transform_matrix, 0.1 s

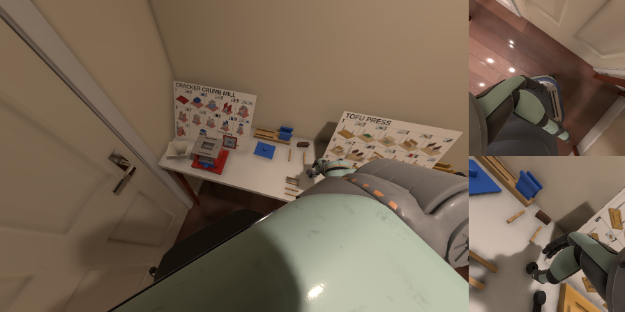R 166 -524 908, 0 1 -100, 65 -76 0, 36, tips 13 15 104, 18 64 105, 4 64 105. L 159 204 618, 53 -68 -51, 27 -43 86, 81, tips 13 10 103, 18 -89 104, 3 -90 105. Base. Head -29 57. Camera 50 -35 1562, 48 -26 -84, -48 -88 0
right matrix: 0.761 0.648 0.005 0.166 0.648 -0.761 0.006 -0.524 0.008 -0.002 -1.000 0.908; gripper: 0.036; thumb: 0.013 0.015 0.104; index: 0.018 0.064 0.105; middle: 0.004 0.064 0.105
left matrix: 0.802 0.267 0.534 0.159 0.595 -0.434 -0.677 0.204 0.051 0.860 -0.507 0.618; gripper: 0.081; thumb: 0.013 0.010 0.103; index: 0.018 -0.089 0.104; middle: 0.003 -0.090 0.105
base: 0.000 0.000 0.000
head: -0.499 0.999

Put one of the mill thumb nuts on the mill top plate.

right matrix: 0.767 0.642 0.001 0.164 0.642 -0.767 0.000 -0.528 0.001 0.000 -1.000 0.902; gripper: 0.037; thumb: 0.013 0.014 0.104; index: 0.018 0.065 0.106; middle: 0.004 0.063 0.105
left matrix: 0.803 0.268 0.533 0.159 0.594 -0.433 -0.678 0.204 0.049 0.861 -0.506 0.618
